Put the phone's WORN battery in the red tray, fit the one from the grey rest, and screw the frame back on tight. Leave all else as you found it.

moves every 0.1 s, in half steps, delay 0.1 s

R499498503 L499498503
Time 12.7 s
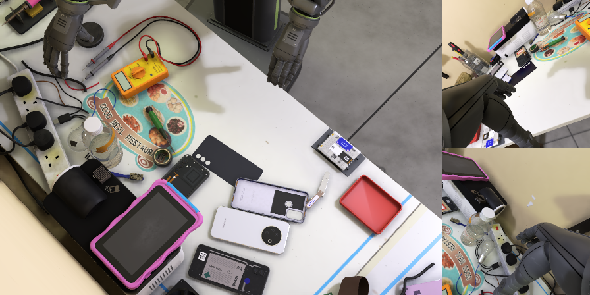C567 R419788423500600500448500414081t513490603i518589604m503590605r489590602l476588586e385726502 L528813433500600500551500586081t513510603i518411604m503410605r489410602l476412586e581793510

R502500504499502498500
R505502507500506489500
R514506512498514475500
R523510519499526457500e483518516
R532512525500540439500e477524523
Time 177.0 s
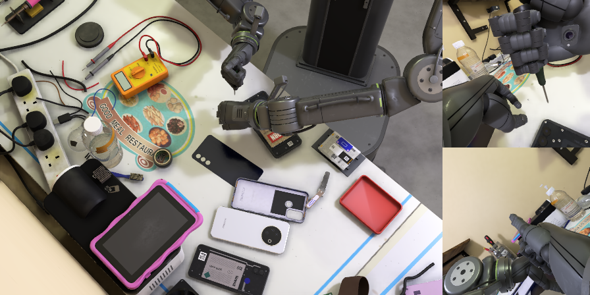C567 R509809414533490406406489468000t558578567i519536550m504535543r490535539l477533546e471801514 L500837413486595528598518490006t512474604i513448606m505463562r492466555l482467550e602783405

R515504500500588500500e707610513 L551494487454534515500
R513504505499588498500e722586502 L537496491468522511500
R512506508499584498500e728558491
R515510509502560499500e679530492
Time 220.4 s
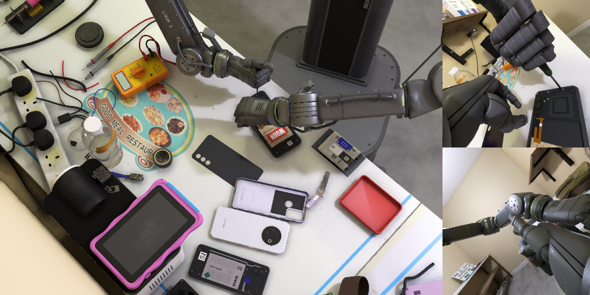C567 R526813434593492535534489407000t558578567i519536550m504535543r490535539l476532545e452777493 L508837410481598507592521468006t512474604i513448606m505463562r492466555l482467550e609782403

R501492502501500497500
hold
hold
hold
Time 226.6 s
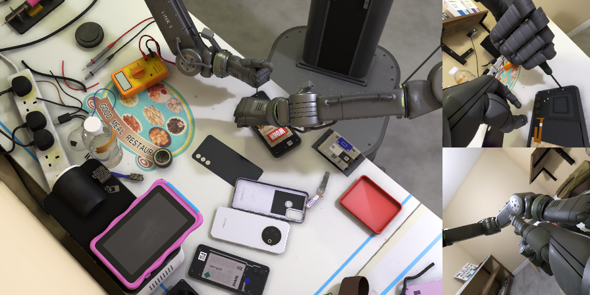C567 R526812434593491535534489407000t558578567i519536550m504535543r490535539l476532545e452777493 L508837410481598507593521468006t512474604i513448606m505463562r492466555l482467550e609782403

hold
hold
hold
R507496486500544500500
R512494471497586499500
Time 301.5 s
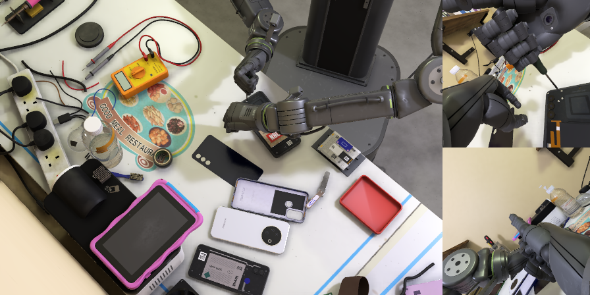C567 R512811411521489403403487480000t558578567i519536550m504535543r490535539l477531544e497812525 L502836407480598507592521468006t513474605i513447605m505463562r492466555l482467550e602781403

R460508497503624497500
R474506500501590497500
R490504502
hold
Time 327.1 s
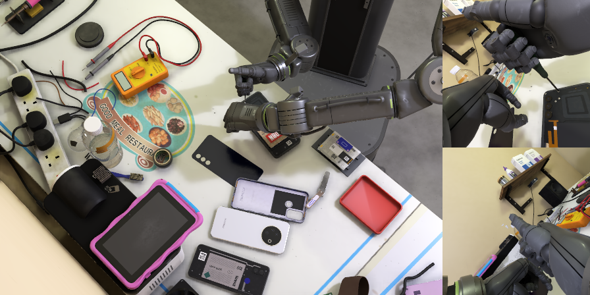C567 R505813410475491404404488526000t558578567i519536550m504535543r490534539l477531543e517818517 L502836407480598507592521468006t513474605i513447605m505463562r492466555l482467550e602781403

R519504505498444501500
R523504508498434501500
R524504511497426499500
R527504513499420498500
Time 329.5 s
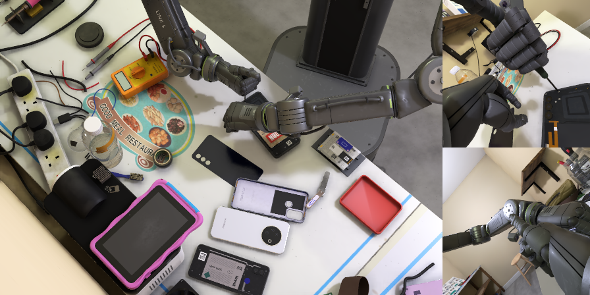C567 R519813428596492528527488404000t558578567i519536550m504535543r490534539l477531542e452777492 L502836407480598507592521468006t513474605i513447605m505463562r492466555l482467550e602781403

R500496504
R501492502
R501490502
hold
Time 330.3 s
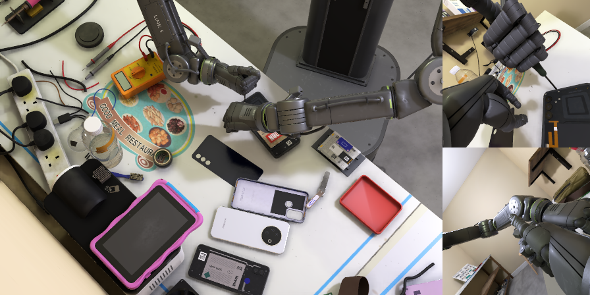C567 R519812429593491535534488407000t558578567i519536550m504535543r490534539l477531542e452776491 L502836406480598507592521468006t513474605i513447605m505463562r492466555l482467550e603781403

R507496486497542499500
R512494471497586499500
R511496463499618498500
R503498462502626499500e536558617
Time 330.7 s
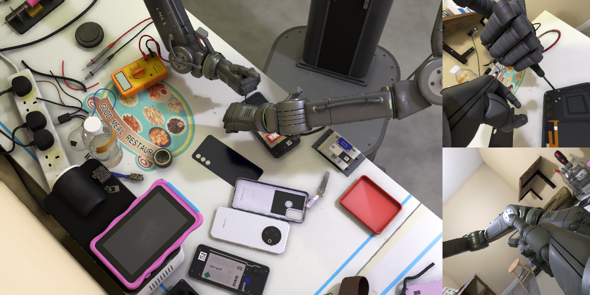C567 R520811424599490497496486401000t558578567i519536550m504535543r490534539l477531542e452779502 L502836407480598507592521468006t513474605i513447605m505463562r492466555l482467550e603781403

R497502462504628500500e574592619
R489504463504628500500
R477506466506630500500
R467506473506632500500e703636575
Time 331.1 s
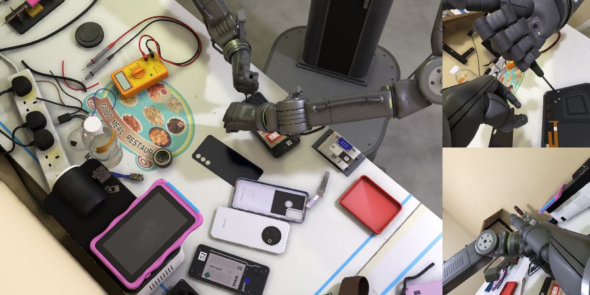C567 R518810414571488431430486430000t558578567i519536550m504535543r490534539l477531542e469797521 L502836406480598507592521468006t513474605i513447605m505463562r492466555l482467550e603781403

R458508478506634500500
R456508484506634498500
R457508490504632498500
R459508495503626497500
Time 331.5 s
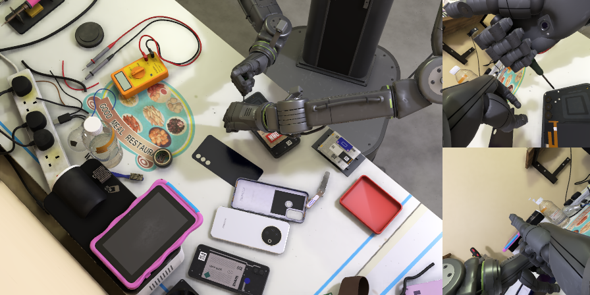C567 R508811410502490401401487499000t558578567i519536550m504535543r490534539l477531542e506815522 L502836407480598507592521468006t513474605i513447605m505463562r492466555l482467550e602781403

R474506500501590497500
R488504503
R497504503
hold
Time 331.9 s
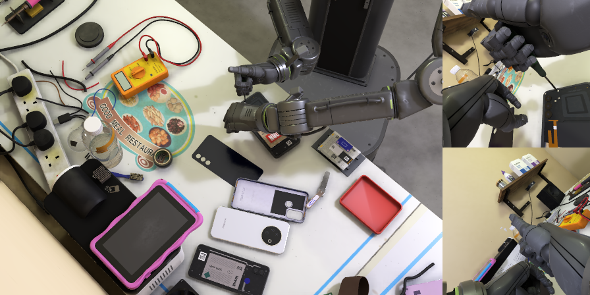C567 R503813410465490407408488536000t558578567i519536550m504535543r490534539l477531542e523818513 L502836406480598507592521468006t513474605i513447605m505463562r492466555l482467550e602781403

R501504502500502500500
hold
R503502501
hold
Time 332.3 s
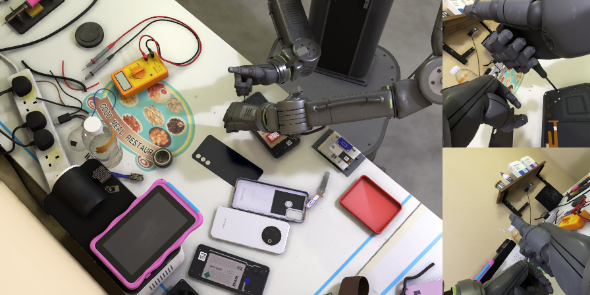C567 R503813410464491407408488537000t558578567i519536550m504535543r490534539l477531542e523818513 L502836406480598507592521468006t513474605i513447605m505463562r492466555l482467550e602781403

hold
R502504504
R502506504500498500500
R506506504500490500500
R508504503500482500500
R512504502500470500500e454496526
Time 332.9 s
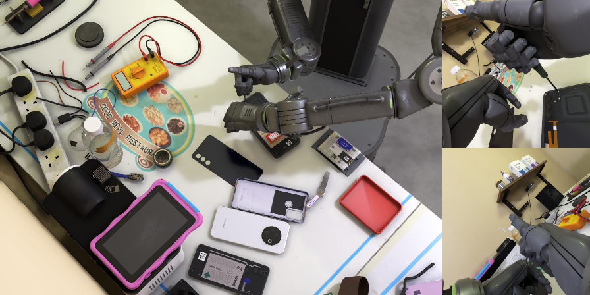C567 R504813410467491406407487534000t558578567i519536550m504535543r490535539l477531543e521818514 L502836407480598507592521468006t513474605i513447605m505463562r492466555l482467550e602781403

R513504501497462499500e440492532
R519504503497452499500e425486538
R520504507497444499500e413480541
R523504508500434500500e395472540
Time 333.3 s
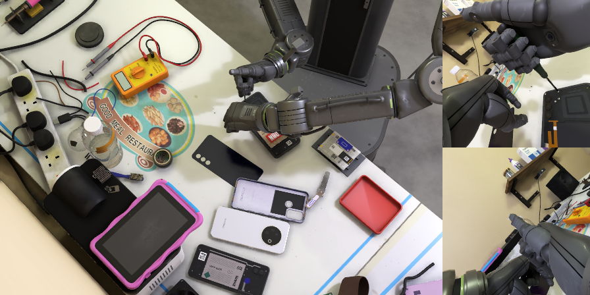C567 R507813410489491401402488512000t558578567i519536550m504535543r490535539l477531543e510816521 L502836407480598507592521468006t513474605i513447605m505463562r492466555l482467550e602781404

R525504509500428500500e379462533
R527504513500422500500
R527502517497418499500
R526502520497416499500
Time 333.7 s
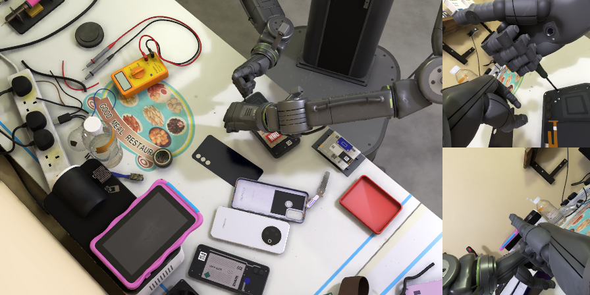C567 R512814411530491405405487471000t558578567i519536550m504535543r490535539l477531543e489809525 L502836407480598507592521468006t513474605i513447605m505463562r492466555l482467550e602781404

R525502522499416498500
R521504524500416500500
R516504523500420500500
R512504523502428499500
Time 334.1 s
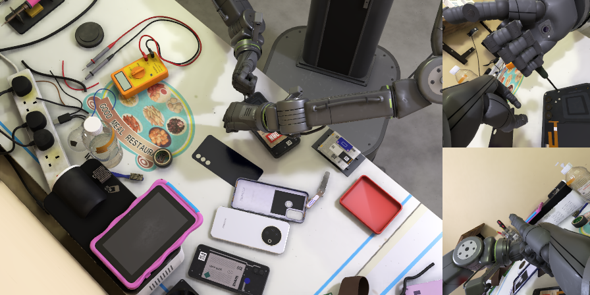C567 R518813415571491431430487430000t558578567i519536550m504535543r490534539l477531542e467795520 L502836407480598507592521468006t513474605i513447605m505463562r492466555l482467550e602781404

R509504522502434499500
R507504521502442499500
R504504520500446500500
R503504518499450498500
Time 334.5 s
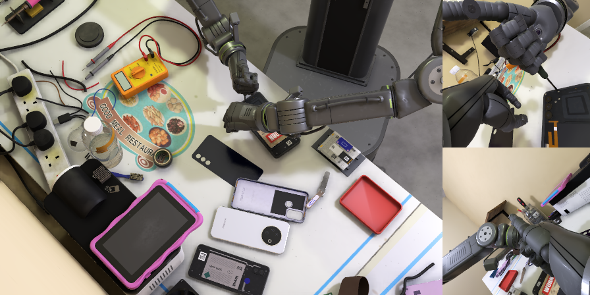C567 R520813419592491461461487409000t558578567i519536550m504535543r490534539l477531542e456784511 L502836407480598507592521468006t513474605i513447605m505463562r492466555l482467550e602781404

R501504519499452498500
R501504517502452499500
R499504518502452499500
R499504518502452499500
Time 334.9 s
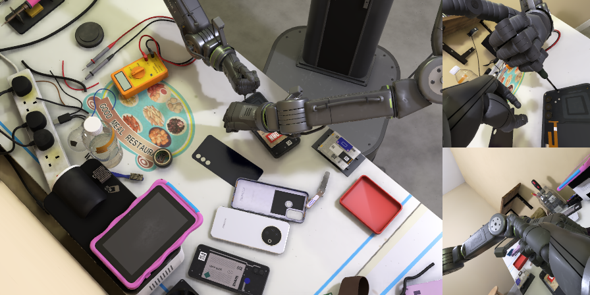C567 R520813423599492488487487402000t558578567i519536550m504535543r490534539l477531542e453779503 L502836407480598507592521468006t513474605i513447605m505463562r492466555l482467550e602781403

R497504519499452498500
R496504517499452498500
R494504516502452499500
R495504515502456499500
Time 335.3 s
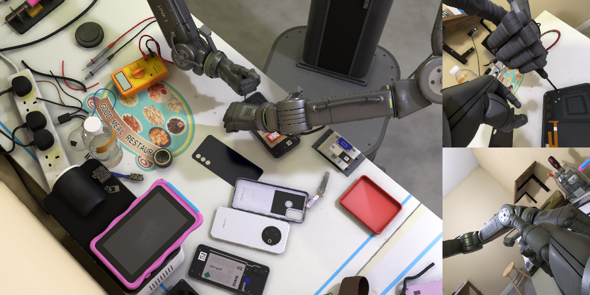C567 R520813427598492516514487402000t558578567i519536550m504535543r490534539l477531542e452777496 L502836407480598507592521468006t513474605i513447605m505463562r492466555l482467550e602781403

R495504513502464499500
R498500510502476499500
R500496504
R501492502
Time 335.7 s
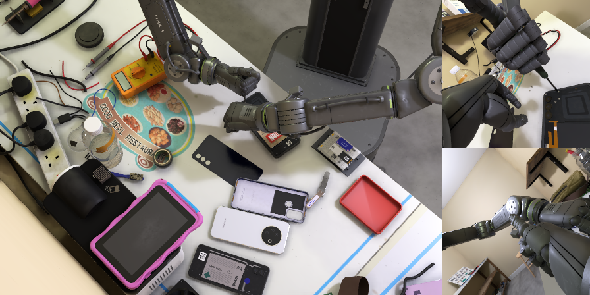C567 R519813429594492534533488406000t558578567i519536550m504535543r490534539l477531542e452777491 L502836407480598507592521468006t513474605i513447605m505463562r492466555l482467550e602781403

R501490502499498498500
R503490503
hold
hold
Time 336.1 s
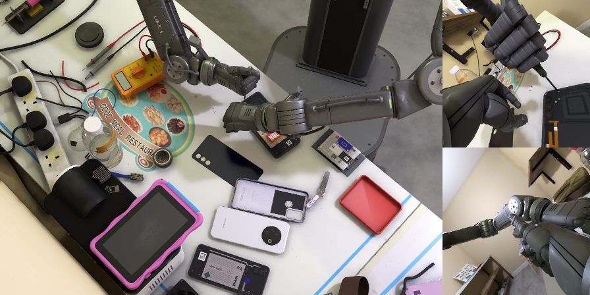C567 R519812429593491535534488407000t558578567i519536550m504535543r490534539l477531542e452776491 L502836407480598507592521468006t513474605i513447605m505463562r492466555l482467550e603781403

hold
R507496486500544500500
R512494471499586498500
R509494464499618498500
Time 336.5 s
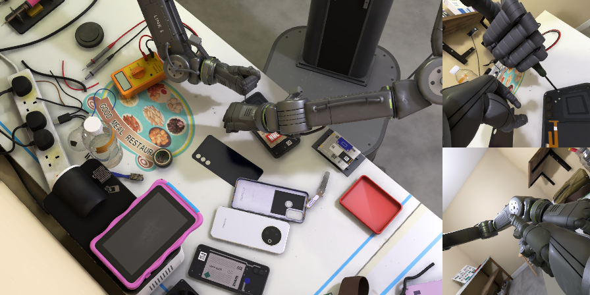C567 R519812427597490523522487403000t558578567i519536550m504535543r490534539l477531542e452777497 L502836406480598507592521468006t513474605i513447605m505463562r492466555l482467550e602781403

R503498462502626499500e536558617
R497502462504628500500
R491504463504628500500
R479506465504628500500e665638604
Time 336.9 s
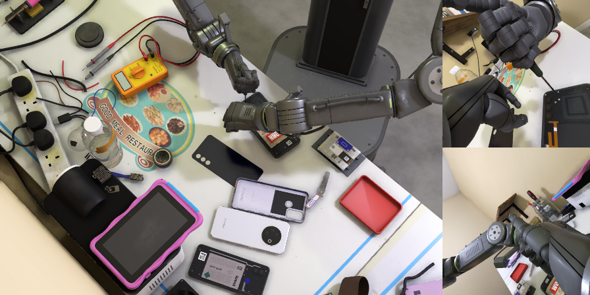C567 R520810418587489453452486414000t558578567i519536550m504535543r490534539l477531542e462791516 L502836407480598507592521468006t513474605i513447605m505463562r492466555l482467550e603781403

R467506473504632500500e698636573
R458508478506634498500e715620531
R456508484506634498500
R457508490505632496500
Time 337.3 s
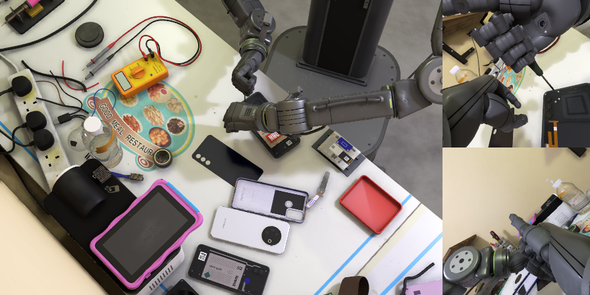C567 R512811411531489406405486471000t558578567i519536550m504535543r490534539l477531542e496812524 L502836407480598507592521468006t513474605i513447605m505463562r492466555l482467550e602781403

R460508497503626497500
R475506502501590497500
R490504502502548499500
R497502503
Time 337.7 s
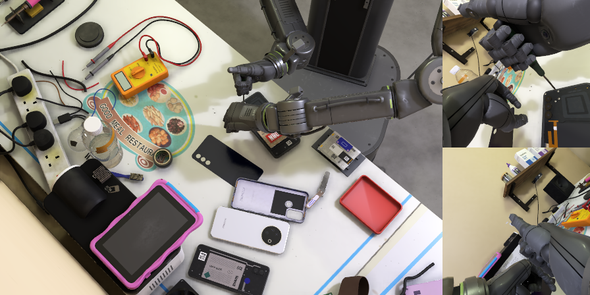C567 R504812410468490406406488533000t558578567i519536550m504535543r490534539l477531542e521818513 L502836406480598507592521468006t513474605i513447605m505463562r492466555l482467550e602781403

R499504503
R499504503
R501504502
hold
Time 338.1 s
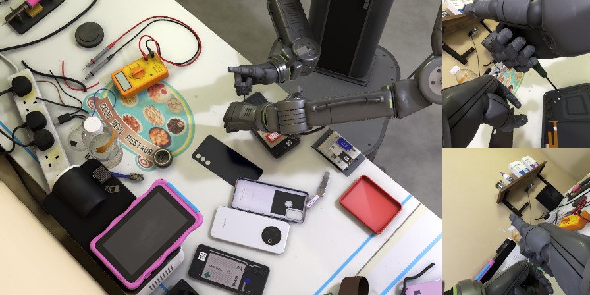C567 R503813410464491407408488537000t558578567i519536550m504535543r490534539l477531542e522818513 L502836407480598507592521468006t513474605i513447605m505463562r492466555l482467550e602781403

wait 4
R503502501
R503504503
R505504502500492500500
R508504503499482498500
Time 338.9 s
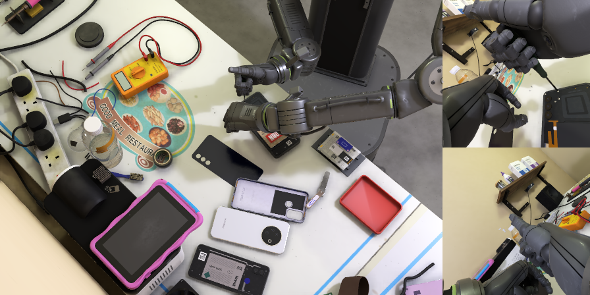C567 R503813410465491407408487536000t558578567i519536550m504535543r490534539l477531543e522818513 L502836407480598507592521468006t513474605i513447605m505463562r492466555l482467550e602781403

R512504502497470499500
R516504502497460499500
R519504503498452501500e424486536
R521504504500444500500e408480539
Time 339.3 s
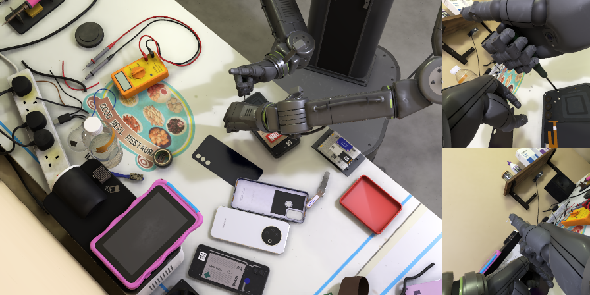C567 R506813410485491402402487516000t558578567i519536550m504535543r490535539l477531543e514817519 L502836407480598507592521468006t513474605i513447605m505463562r492466555l482467550e602781403

R525504507499436498500
R526504511499428498500
R526504515499420498500
R527502517497418499500
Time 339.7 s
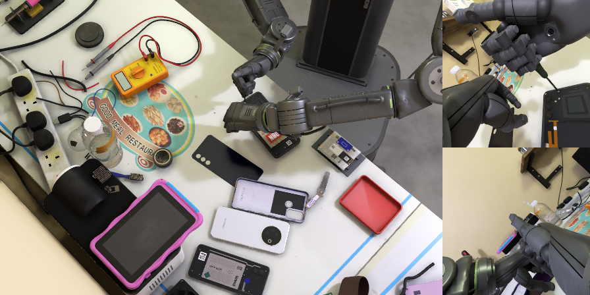C567 R512813411525491404404487476000t558578567i519536550m504535543r490535539l477531543e495811525 L502836407480598507592521468006t513474605i513447605m505463562r492466555l482467550e602781404

R526502520497416499500
R524504520499416498500
R520504522500416500500
R516504523502420499500
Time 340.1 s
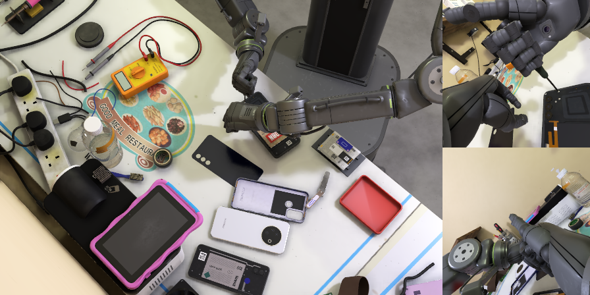C567 R517813415567490427426487434000t558578567i519536550m504535543r490534539l477531542e472799522 L502836407480598507592521468006t513474605i513447605m505463562r492466555l482467550e602781403

R512504523502428499500
R509504522502434499500
R507504521500442500500
R504504520500446500500
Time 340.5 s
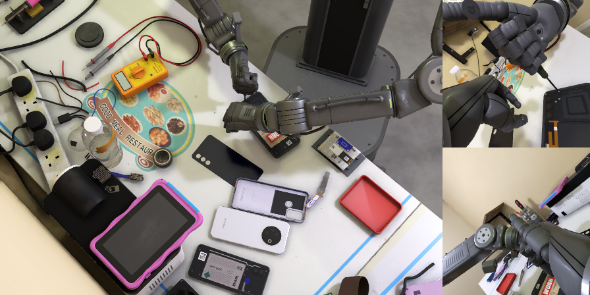C567 R520813419590491458457487410000t558578567i519536550m504535543r490534539l477531542e458786513 L502836407480598507592521468006t513474605i513447605m505463562r492466555l482467550e602781403

R503504518499450498500
R501504517499452498500
R501504517499452498500
R499504518500452500500
